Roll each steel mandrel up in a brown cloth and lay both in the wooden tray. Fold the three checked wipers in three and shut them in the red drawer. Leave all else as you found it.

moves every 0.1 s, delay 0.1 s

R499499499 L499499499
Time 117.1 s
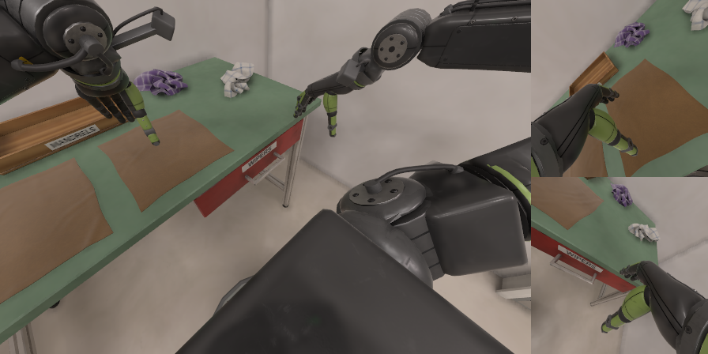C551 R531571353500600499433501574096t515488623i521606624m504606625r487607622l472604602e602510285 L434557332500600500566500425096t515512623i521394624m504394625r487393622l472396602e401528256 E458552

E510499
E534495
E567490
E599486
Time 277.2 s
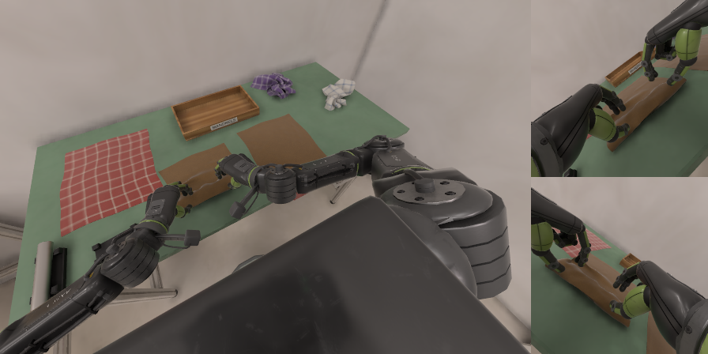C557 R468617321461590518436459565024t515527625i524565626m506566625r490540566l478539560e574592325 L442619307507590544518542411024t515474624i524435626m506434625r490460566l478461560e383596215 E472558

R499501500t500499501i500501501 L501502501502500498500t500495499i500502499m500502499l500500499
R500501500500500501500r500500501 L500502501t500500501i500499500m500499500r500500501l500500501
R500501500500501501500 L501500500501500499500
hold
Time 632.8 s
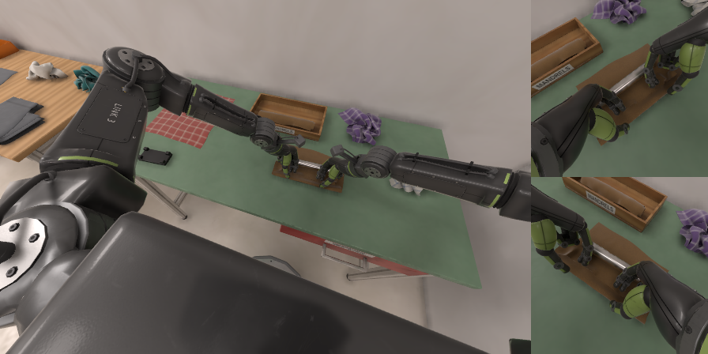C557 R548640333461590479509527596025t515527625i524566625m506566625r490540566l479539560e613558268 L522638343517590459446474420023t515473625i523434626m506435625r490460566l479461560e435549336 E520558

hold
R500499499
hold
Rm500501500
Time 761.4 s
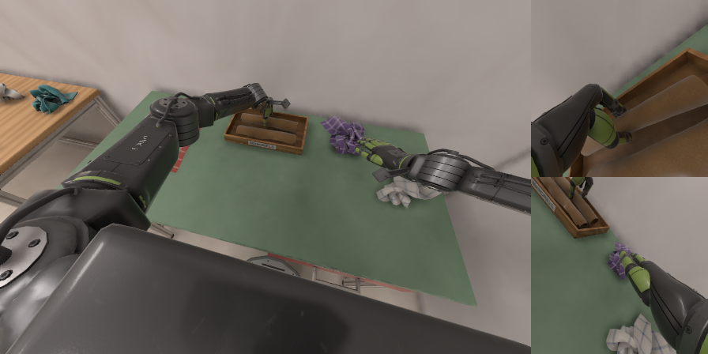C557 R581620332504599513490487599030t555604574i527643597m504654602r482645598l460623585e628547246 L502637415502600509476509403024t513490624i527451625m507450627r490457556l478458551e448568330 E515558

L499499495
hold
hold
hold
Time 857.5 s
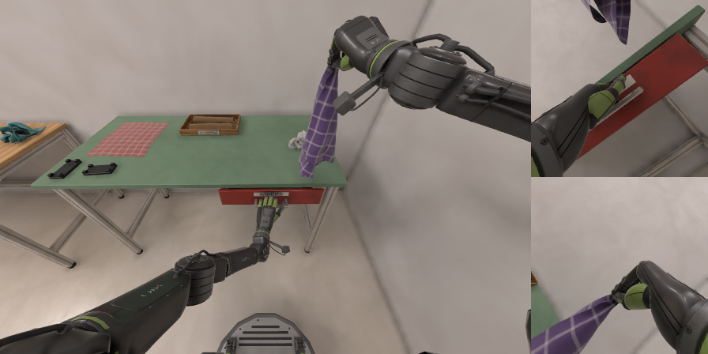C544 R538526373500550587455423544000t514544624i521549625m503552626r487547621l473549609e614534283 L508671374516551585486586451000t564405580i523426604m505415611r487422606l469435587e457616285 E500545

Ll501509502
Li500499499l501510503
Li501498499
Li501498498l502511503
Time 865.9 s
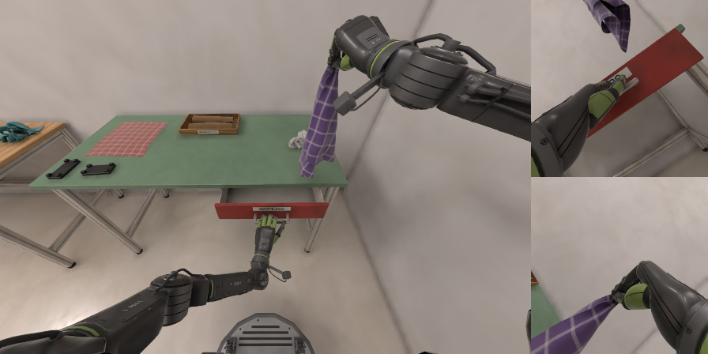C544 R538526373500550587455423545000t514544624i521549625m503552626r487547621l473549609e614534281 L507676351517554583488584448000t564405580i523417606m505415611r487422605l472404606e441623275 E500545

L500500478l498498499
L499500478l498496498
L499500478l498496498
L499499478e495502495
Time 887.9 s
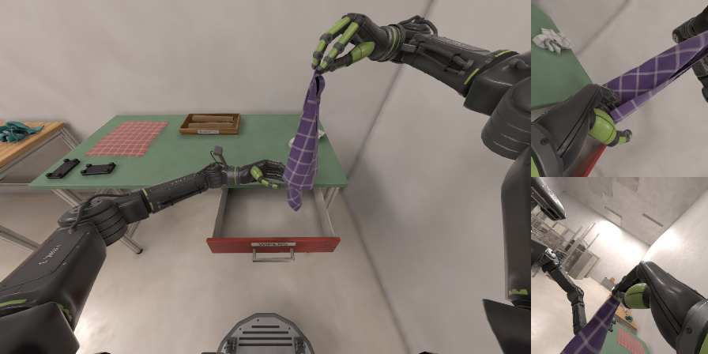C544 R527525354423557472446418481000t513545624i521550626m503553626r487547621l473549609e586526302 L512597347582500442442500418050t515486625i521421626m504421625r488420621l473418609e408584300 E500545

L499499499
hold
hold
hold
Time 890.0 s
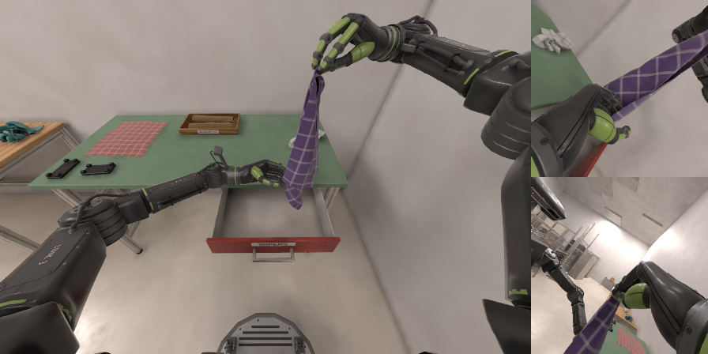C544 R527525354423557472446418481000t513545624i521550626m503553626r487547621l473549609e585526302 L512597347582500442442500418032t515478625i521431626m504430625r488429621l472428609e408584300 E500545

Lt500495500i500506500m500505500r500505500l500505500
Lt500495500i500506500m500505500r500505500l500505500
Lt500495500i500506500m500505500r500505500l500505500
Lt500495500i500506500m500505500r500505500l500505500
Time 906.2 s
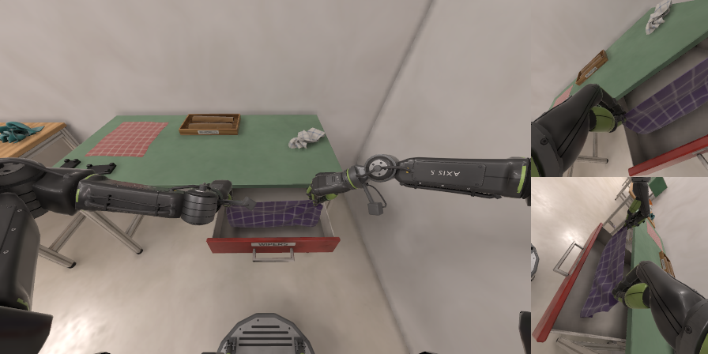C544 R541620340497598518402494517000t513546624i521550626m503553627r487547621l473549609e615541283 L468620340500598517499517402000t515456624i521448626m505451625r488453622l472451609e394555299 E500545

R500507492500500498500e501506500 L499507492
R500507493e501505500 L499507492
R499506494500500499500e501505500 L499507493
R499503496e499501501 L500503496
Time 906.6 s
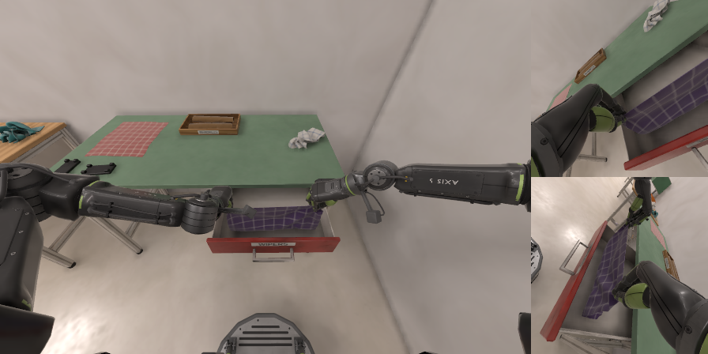C544 R541623337500598518402496517000t513546624i521550626m503553627r487547621l473549609e616543282 L469623338500598517499517402000t515456624i521448626m505451625r488453622l472451609e394558299 E500545

Re499500501
hold
hold
hold
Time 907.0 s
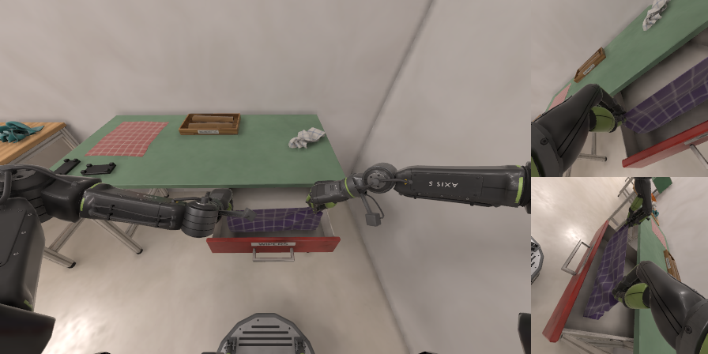C544 R541624336500598518402497517000t513546624i521550626m503553627r487547621l473549609e616543282 L469624337500599517499517401000t515456624i521448626m505451625r488453622l472451609e394558299 E500545

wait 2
L499499499
R500499499
R500499500 L498500500
hold
L499499499
hold
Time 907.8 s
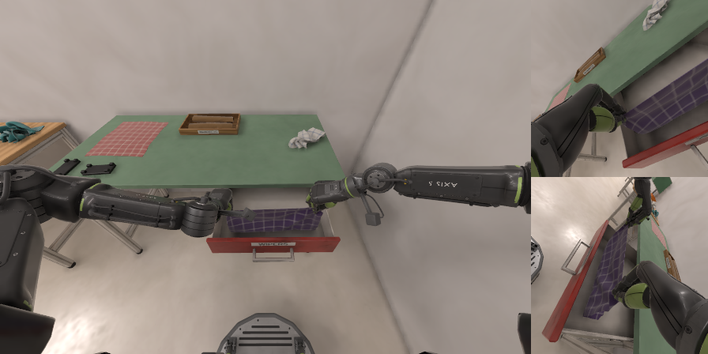C544 R541624336500598518402497518000t513546624i521550626m503553627r487547621l473549609e616543282 L468625337500599517499517401000t515456624i521448626m505451625r488453622l472451609e394558299 E500545

hold
hold
hold
hold
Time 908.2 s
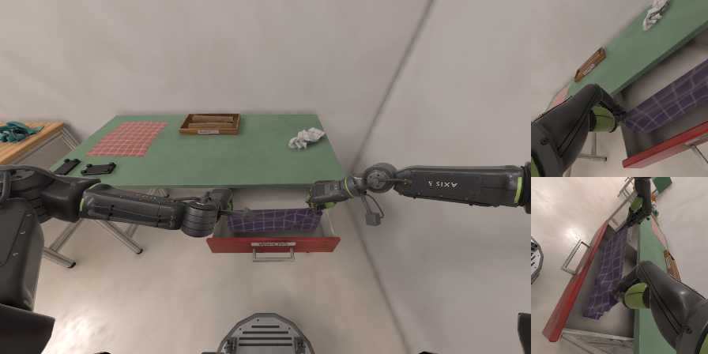C544 R541624336500598518402497517000t513546624i521550626m503553627r487547621l473549609e616543282 L468625337500599517499517401000t515456624i521448626m505451625r488453622l472451609e394558299 E500545

hold
R500501501 L499501502501500500500
R500504504501500500500e500508502 L499504504502500500500
R500505506502500500500e500510502 L500506505502500500500
R500506506503500500500e498507503 L500506506502500500500
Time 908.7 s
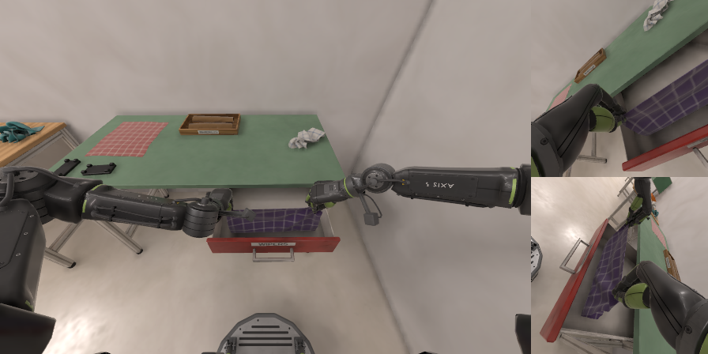C544 R541626338500598518402497517000t513546624i521550626m503553627r487547621l473549609e616545283 L468626338500598519499519402000t515456624i521448626m505451625r488453622l472451609e394559299 E500545

R500506507503500499500e498507504 L499506507503500500500
R500505507503501499500e498507504 L499506507503500500500
R500506508503501500500e496505505 L499506508503500500500
R500509508503500500500e496506505 L499509508503500501500e503507502
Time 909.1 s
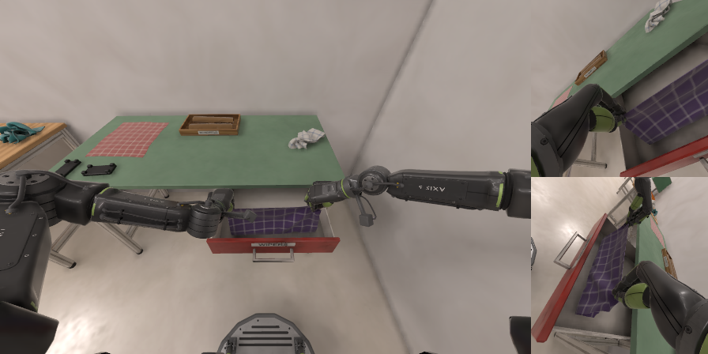C544 R541629341501597523402496518000t513546624i521550626m503553627r487547621l473549609e615548284 L468630342501597523499523403000t515456624i521448626m505451625r488453622l472451609e395561299 E500545

R500507509504500500500e496506505 L499507508503500500500e504504502
R499506509504500500500 L499506509503500500500
R500509509503500500500 L499510509503500500500
R500508509503500500500 L499509510504500500500
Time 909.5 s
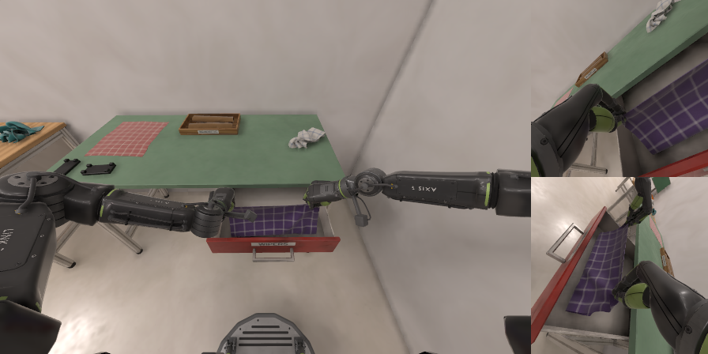C544 R541633346500596527402495517000t513546624i521550626m503553627r487547621l473549609e614550286 L468633346500596527499527404000t515456624i521448626m505451625r488453622l472451609e396563300 E500545

R500508510504500500500 L499508510504500500500
R499508510504500500500 L500508509504500500500
R500508510504500500500 L500509509504500500500
R500509510503500500500 L499509510504500500500
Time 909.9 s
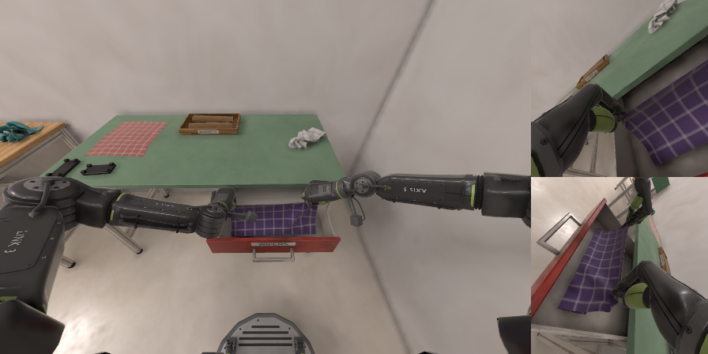C544 R541637351500595532402494517000t513546624i521550626m503553627r487547621l473549609e612553288 L469637351500595532499532405000t515456624i521448626m505452625r488453622l472451609e398567301 E500545

R500509510503500500500 L499509510503500500500
R500509510504500500500 L499509510503500500500e507505503
R500508510504500500500 L499508510504500500500
R500508509504500500500 L499508510504500500500
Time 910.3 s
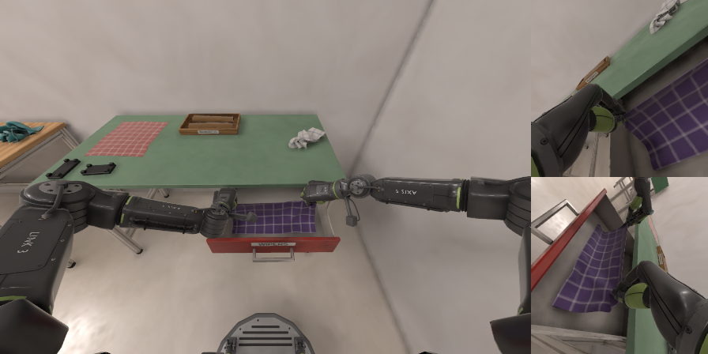C544 R541641356500593537402493516000t513546624i521550626m503553627r487547621l473549609e610558290 L468641356500593536499536407000t515456624i521448626m505452625r488453622l472451609e400570301 E500545

R500508509504501499500 L499509509504500500500
R500508509504501499500 L499508509504500500500
R499508510503500500500 L499508509503500500500
R500508509503500500500 L499508509503500500500
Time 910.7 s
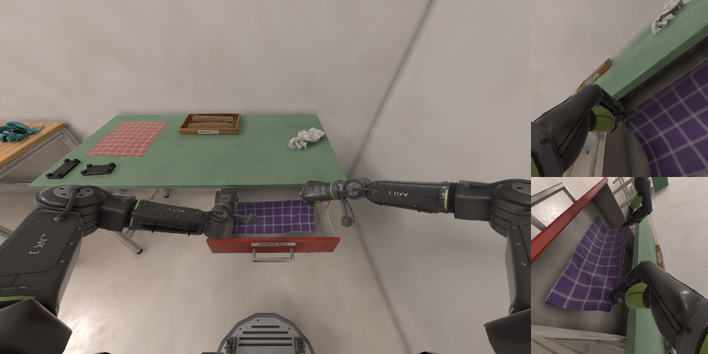C544 R541645360501591541402493517000t513546624i521550626m503553627r487547621l473549609e608561291 L468645360500591541499541409000t515456624i521448626m505452625r488453622l472451609e402574302 E500545

R501507509504500500500 L500508509503500500500
R500507508504500500500 L499507509504500500500
R500507508503500500500 L499506508e507505502
R500506508503500500500 L499506507503500499500e506504502
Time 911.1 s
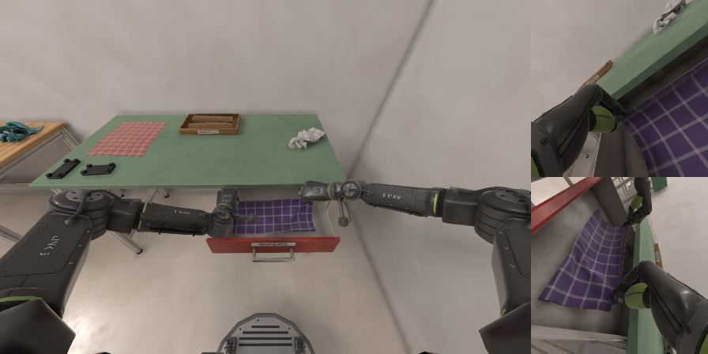C544 R541649364500589545402492516000t513546624i521550626m503553627r487547621l473549609e607567292 L468649365500589545499545411000t515456624i521448626m505452625r488453622l472451609e405577302 E500545

R500506507503500500500 L499506507503500499500
R500506506 L499507506503500500500
R500504505502500500500 L500505506
R500504505502500500500 L500504505502500500500
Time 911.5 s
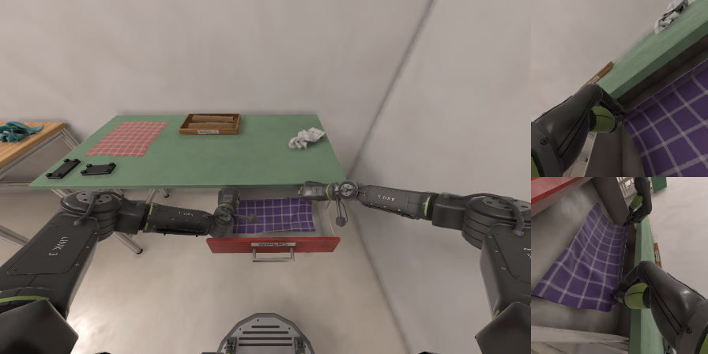C544 R541652369500588548402491516000t512546624i521550626m503553627r487547621l473549609e605572292 L469652369501587549499549413000t515456624i521448626m505452625r488453622l472451609e407579302 E500545

L499502503
hold
hold
hold
hold
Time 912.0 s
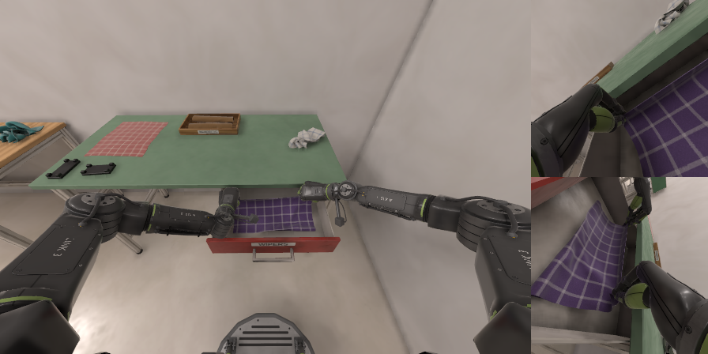C544 R541653370500587549402491515000t512546624i521550626m503553627r487547621l473549609e604575292 L469653370501587550499550413000t515456624i521448626m505452625r488453622l472451609e408581302 E500545

R500500497499501499500 L499500496498500500500
R500501494497501499500 L499501494497500500500
R499502492496500500500 L499502493496500500500
R499503491495500500500 L499503491495500500500
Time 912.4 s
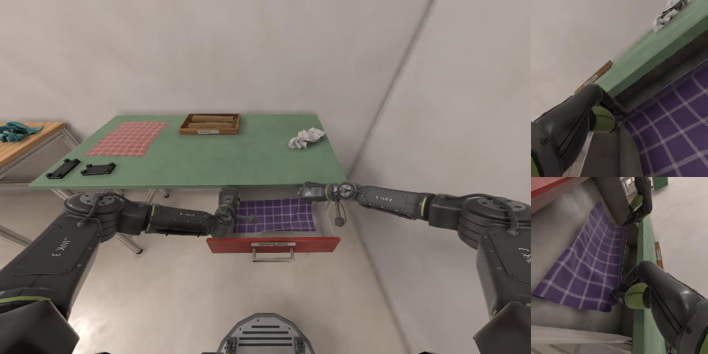C544 R541654368501588547402492516000t512546624i521550626m503553627r487547621l473549609e604573292 L469654369501588547499547412000t515456624i521448626m505452625r488453622l472451609e408580302 E500545

R499503491494500499500 L499503491494500500500
R499502491494500499500 L499503491494500500500
R500504490493500499500 L500504490494500500500
R500504490493500499500 L500505490493500500500e500495502
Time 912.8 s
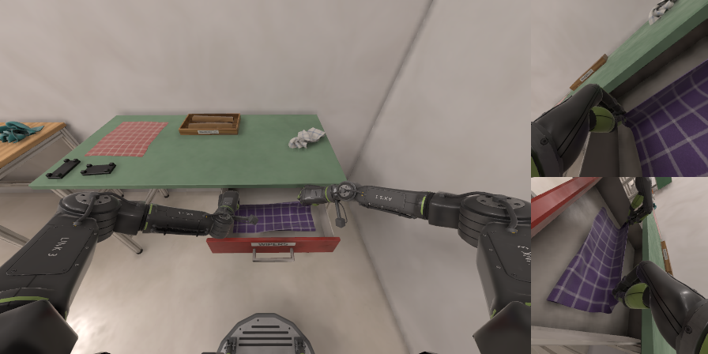C544 R541656364502592539402495517000t512546624i521550626m503553627r487547621l473549609e604572293 L468656365500592539499539408000t515456624i521448626m505452625r488453622l472451609e407579302 E500545

R499504490493501500500 L500505490493500500500e501494503
R499505489493501500500 L500505489493500500500
R499506489493500499500 L500505489493500500500
R499505489493500499500 L499504489493500500500
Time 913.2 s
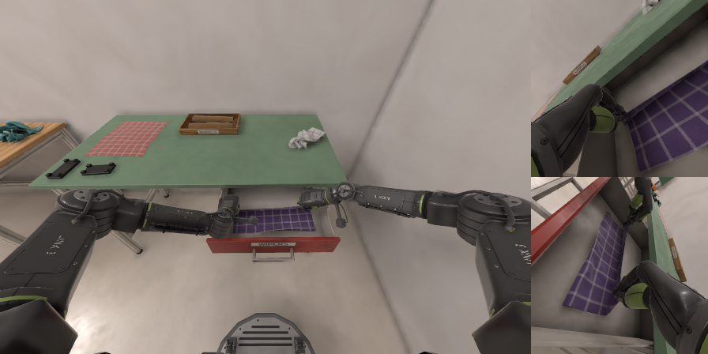C544 R541658360502595530402497518000t512546624i521550626m503553627r487547621l473549609e603572293 L469659361500595530499530405000t515456624i521448626m505451625r488453622l472451609e406578302 E500545

R500505489492500499500 L499505489492500500500
R500506489492500499500 L500506490492500500500
R500506490493501499500 L500506490493500500500
R499506489493501499500 L500505489493500500500
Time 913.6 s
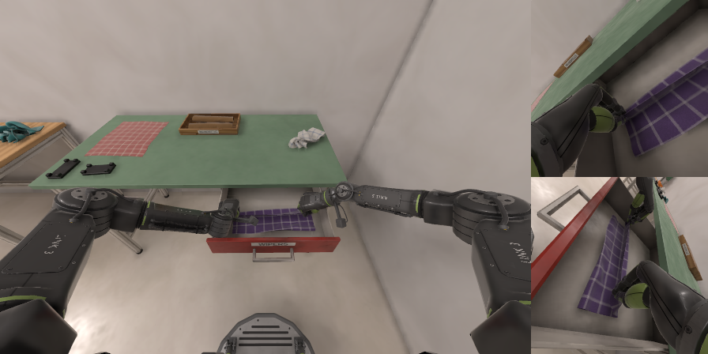C544 R541661356503598519402500518000t512547624i521550626m503553627r487547621l473549609e602572295 L469662356500598519499519402000t515455624i521448626m505451625r488453622l472451609e406577303 E500545

R499506489493500499500 L499505489493500500500
R499506490493500499500 L499506490493500500500
R500506491494500499500 L499506490494500500500
R500506491494500499500 L500505491494500500500e502497502
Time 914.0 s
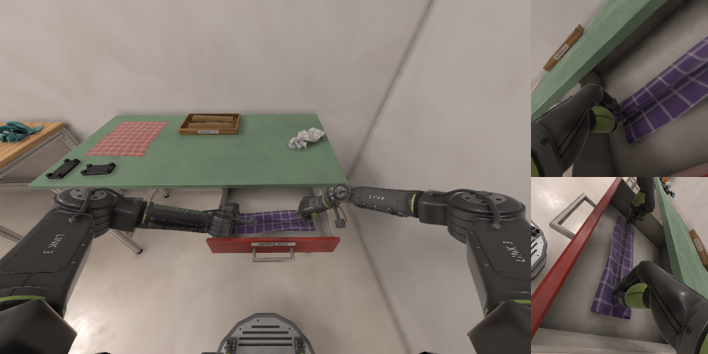C544 R541665351505600507402504518000t512547624i521550626m503553627r487547621l473549609e600573296 L468665351500600508499508400000t515455624i521448626m505451625r488453622l472451609e406576303 E500545

R500506491494500499500 L500505491494500500500e504497503
R499506491494500499500 L500505492495500500500e503499502
R499505492495500499500 L499505492495500500500e503499502
R500505493495500499500 L499504492495500500500e503499502
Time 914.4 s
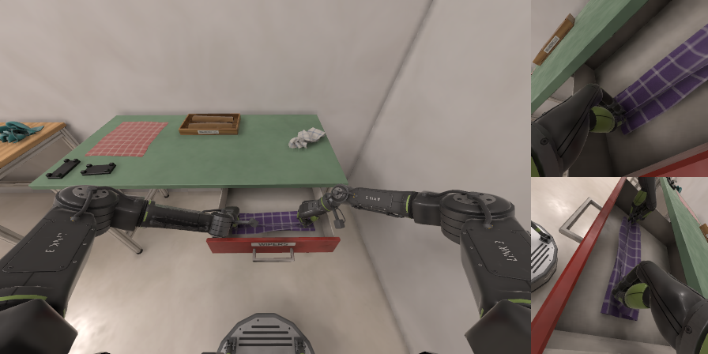C544 R541668347506600498402506518000t512547623i521550626m503553627r487547621l473549609e598575296 L468668347500600500499500400000t515455624i521448626m505451625r488453622l472451609e407576303 E500545

R500504493496500499500 L500503494496500500500
R499504493496500500500 L499504494496500500500
R500502496
hold
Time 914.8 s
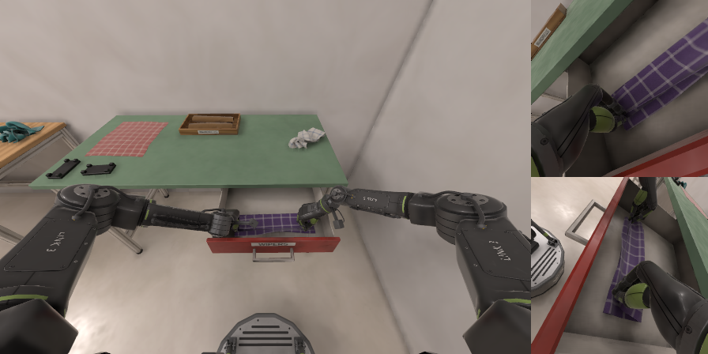C544 R541670344507599493402508518000t512547623i521550626m503553627r487547621l473549609e597576297 L468670345500600494499494400000t515455624i521448626m505451625r488453622l472451609e407576304 E500545

L500500499
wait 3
Rt506523489i499485494m502491495r500503501l499502500 L500500498499500500500t503476488i499517493m500505497r500498500l500498500
Rt504505496i500499498m501501497r499511501l498510501 Lt501493496i500504498m499495499r500493500l499492501
R500500498t503485501i501512501m501510500r499520501l499518501 L499500498499500501500t501514501i502490500m499487500r499483501l499481501
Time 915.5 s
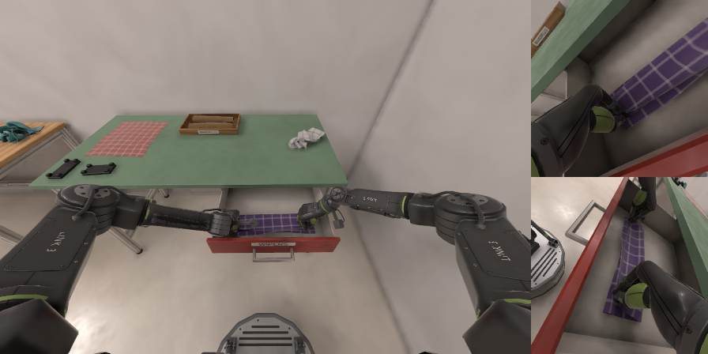C544 R541670344506599492402508517000t512547624i520551626m503553627r487547621l473549609e597576297 L469670345501600493499493400000t514455624i519447626m505451625r488453622l472451609e407576304 E500545

R500500498t503477501i501513499m501513499r499521500l500520500 Lt502516501i501485500m500484501r500481500l501480500
R500499498t502479502i501518500m501513499r501516500l501513499 L500500498499500500500t500522501i501484500m500486500r500486500
R500499498i501516499m501512499l501507499 L500499498498500500500i501485499m500490500r500492499l501494499
Ri501512499m500509499r501502500 L500500498t500506500i502488499m500495500r500497500
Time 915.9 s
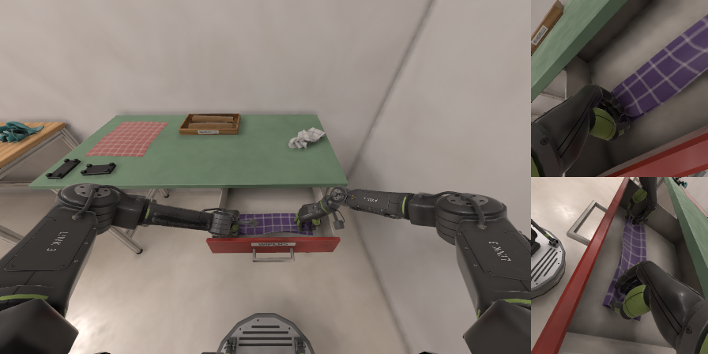C544 R541671344507599492402508517028t515526625i521568625m504569625r487571622l472571610e597576297 L468670344500600491500491400025t515474624i520434625m504434625r487432622l472429610e407575304 E500545

Ri500507499 L500500498499500500500i501492499
R499498498i500501500r500499500 L500500498499500500500t500498500
Ri500496501m500497501 L500500498498500500500i500498500
Ri500495501m500495501 L500500498i500499501
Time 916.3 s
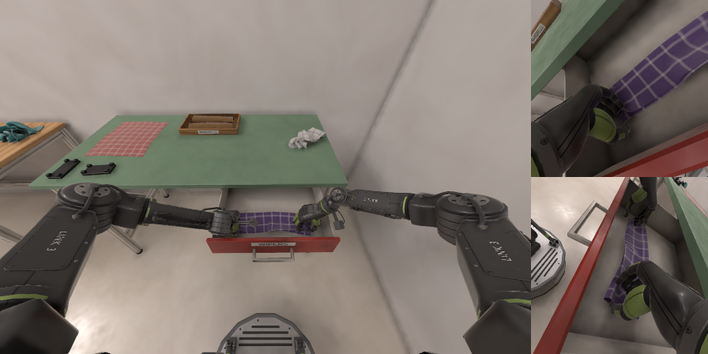C544 R541670343507599492402508518038t515523625i521576625m504575624r488571622l472573609e597576297 L468670343500599489500489401033t515476624i522426624m504431625r487430622l472428609e408575304 E500545

R500499499i500496501 Li500501501
L499500498i500502501
Ri500499500 Li500502501
Li500502501
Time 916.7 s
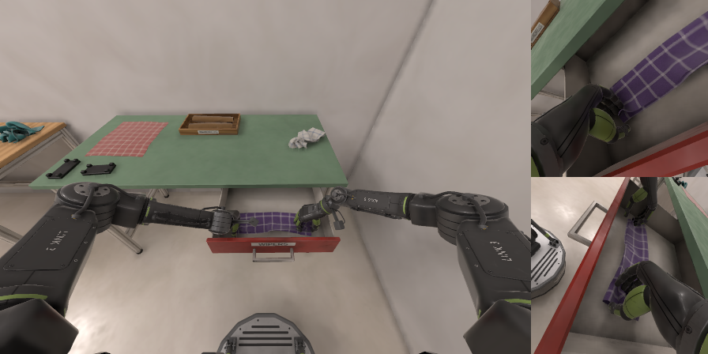C544 R541670343507599492402508517033t515523625i521571626m504571625r488571622l472573609e598576297 L468670343500599489500489401032t515476624i521427625m504431625r487430622l472428609e408575304 E500545

L500501498i500502501
Li500502501
Li500502500
R499498499 L499500498
R499492499 L499495499i500501500
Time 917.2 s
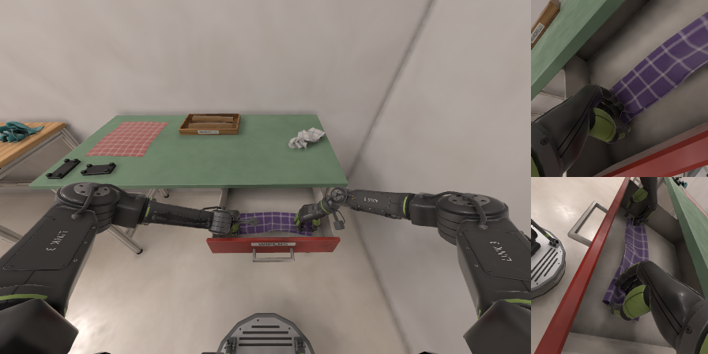C544 R541670343507599492402508517033t515523625i521570626m504570625r488571622l472573609e598576297 L468670343500599489500489401030t515476624i521430626m504431625r487430622l472428609e408575304 E500545

R499486500 L500489501501500500500
R499482501 L500483502
R499480501 L500480502502500500500
R498479502 L500479503502500500500i500499500
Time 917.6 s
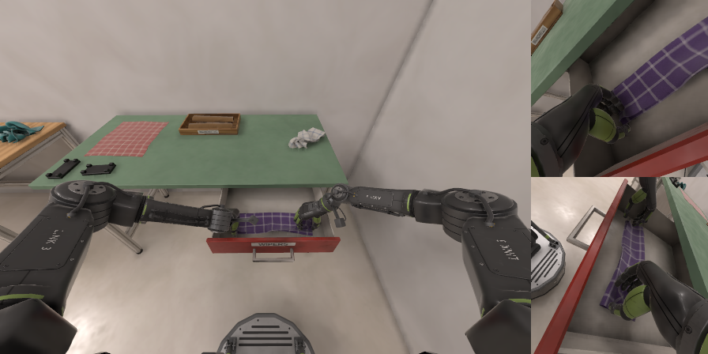C544 R541667343507599492402508517033t515523625i521570625m504570625r488571622l472573609e599573297 L468667343500599489500489401030t515476624i521431626m504431625r487430622l472428609e406573304 E500545

R498480502 L500479503502500500500e498487502
R498482502 L500482502e498487502
R498484501 L500485501501500500500e498490501
R499490500 L500491501
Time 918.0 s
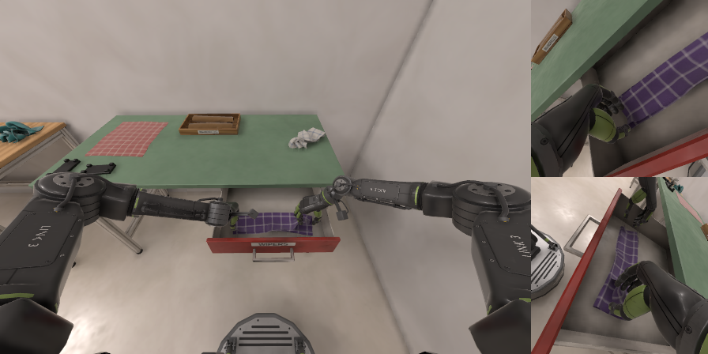C544 R540658345507599492402508517033t515523625i521570625m504570625r488571622l472573609e600568297 L468658345500600492500492400030t515476624i521430626m504431625r487430622l472428609e405567304 E500545

R500496499 L500496500
hold
hold
hold
R500495499 L499491499501500500500
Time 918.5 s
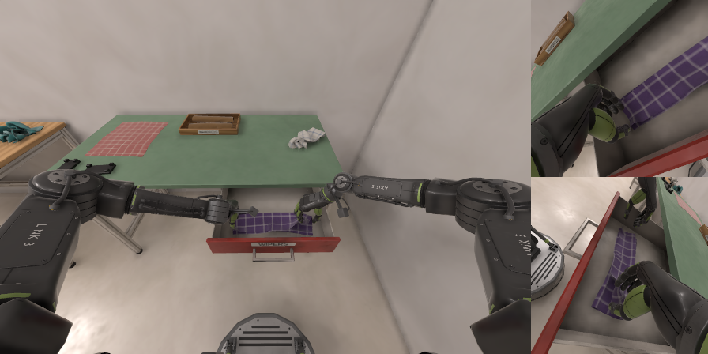C544 R540655345507599492402508517033t515523625i521570625m504570625r488571622l472573609e601566297 L468656346500600493500493400030t515476624i521430626m504431625r487430622l472428609e404566304 E500545

R500491500 L498483500502500500500
R499489501 L496477500503500500500
R499488501 L496475500503500499500
R500487500 L496475501503500500500
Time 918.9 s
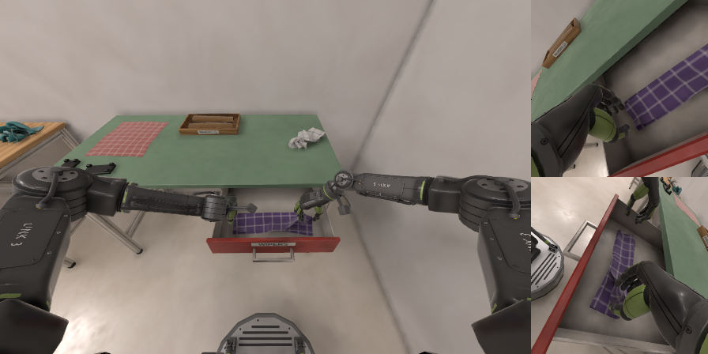C544 R540652346507599492402508517033t515523625i521570625m504570625r488571622l472573609e601565297 L467648346500600496500496400030t515476624i521430626m504431625r487430622l472428609e402563303 E500545

R500487500 L496475501502500500500e495485498
R499489500 L497477500502500500500e495485498
R499491500 L498481500502500500500
R500494500 L499489500
